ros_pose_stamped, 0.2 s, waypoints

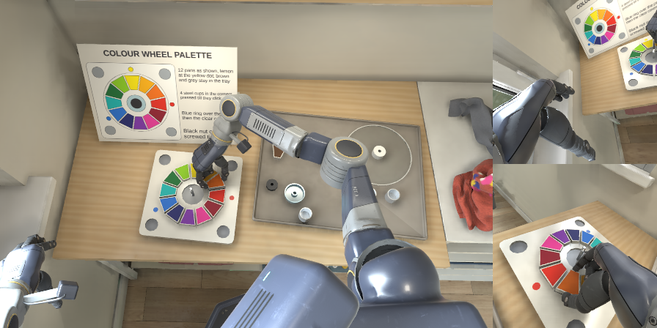R 500 -10 800, -34 -4 -94, -9 100 -1, 26, tips 15 18 124, 15 73 126, 6 45 65, -10 43 57, -22 41 52. L 316 354 1051, 0 0 -100, -100 0 0, 96, tips 15 12 123, 21 -106 124, 4 -106 125, -13 -107 122, -28 -104 102. Base. Camera 70 39 1847, 39 -13 -91, -33 -95 0
right_pose: {position: {x: 0.4999, y: -0.0103, z: 0.8001}, orientation: {x: 0.045, y: -0.984, z: 0.011, w: 0.173}}
right_gripper: {position: 0.0263}
right_thumb: {thumb_x: 0.0149, thumb_y: 0.0178, thumb_z: 0.1243}
right_index: {index_x: 0.0150, index_y: 0.0734, index_z: 0.1256}
right_middle: {middle_x: 0.0064, middle_y: 0.0448, middle_z: 0.0649}
right_ring: {ring_x: -0.0101, ring_y: 0.0427, ring_z: 0.0571}
right_little: {little_x: -0.0216, little_y: 0.0409, little_z: 0.0521}
left_pose: {position: {x: 0.3163, y: 0.3541, z: 1.0515}, orientation: {x: 0.707, y: -0.707, z: 0.000, w: 0.002}}
left_gripper: {position: 0.0960}
left_thumb: {thumb_x: 0.0150, thumb_y: 0.0120, thumb_z: 0.1231}
left_index: {index_x: 0.0211, index_y: -0.1057, index_z: 0.1242}
left_middle: {middle_x: 0.0040, middle_y: -0.1062, middle_z: 0.1253}
left_ring: {ring_x: -0.0126, ring_y: -0.1069, ring_z: 0.1215}
left_little: {little_x: -0.0282, little_y: -0.1044, little_z: 0.1022}
base: {forward: 0.0000, left: 0.0000, turn_left: 0.000}

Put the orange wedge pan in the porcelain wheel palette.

right_pose: {position: {x: 0.4993, y: -0.0110, z: 0.7954}, orientation: {x: 0.044, y: -0.984, z: 0.010, w: 0.173}}
right_gripper: {position: 0.0111}
right_thumb: {thumb_x: 0.0152, thumb_y: 0.0255, thumb_z: 0.1233}
right_index: {index_x: 0.0158, index_y: 0.0661, index_z: 0.1245}
right_middle: {middle_x: 0.0064, middle_y: 0.0448, middle_z: 0.0650}
right_ring: {ring_x: -0.0102, ring_y: 0.0428, ring_z: 0.0570}
right_little: {little_x: -0.0212, little_y: 0.0408, little_z: 0.0522}
left_pose: {position: {x: 0.3165, y: 0.3540, z: 1.0515}, orientation: {x: 0.707, y: -0.707, z: 0.000, w: 0.001}}
